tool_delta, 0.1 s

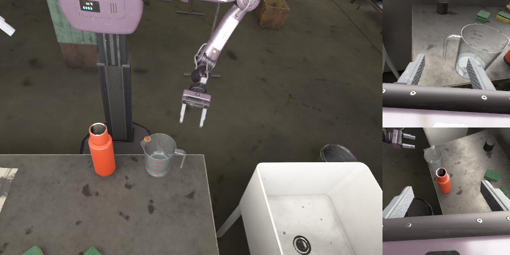R -390 403 523, 73 68 -10, -14 1 -99, 110. L 120 772 673, -13 38 -92, -99 -3 13, 68. Camera 944, 12 76 64, 99 -15 0

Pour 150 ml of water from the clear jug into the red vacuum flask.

R500500500 L506500488500501500540
